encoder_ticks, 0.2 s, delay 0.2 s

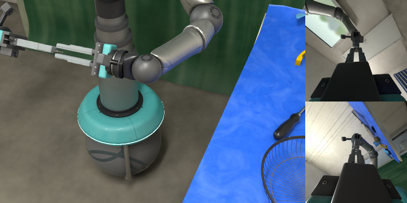R joints 44 38 -55 91 -36 50 -129, 419 43 210, 0 100 1, -75 0 -66, 6. L joints 31 45 -33 87 140 -69 149, 418 75 210, 2 -100 0, 59 1 -81, 13. Torso joints 187. Camera 1119 605 823, -68 -28 -68, -36 93 -2
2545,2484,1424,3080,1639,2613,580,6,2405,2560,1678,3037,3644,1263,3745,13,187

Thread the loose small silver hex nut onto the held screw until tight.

2545,2484,1424,3080,1639,2613,580,0,2404,2560,1679,3037,3644,1262,3744,0,187
